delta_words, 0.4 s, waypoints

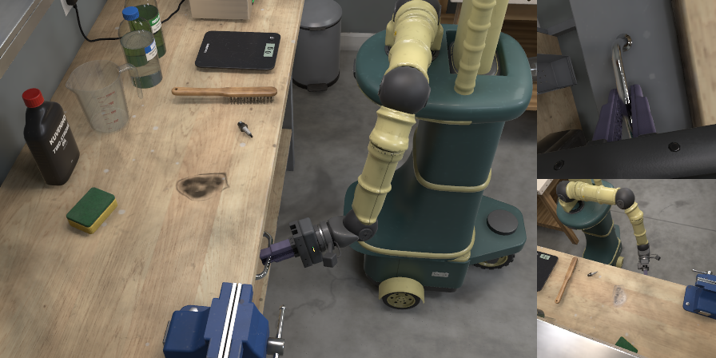R -65 1119 795, -96 19 -22, -21 -98 3, 11. Camera 1895, -4 74 68, 100 5 0

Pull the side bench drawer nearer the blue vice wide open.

R right 156 near 21 tipaway 0 close 11
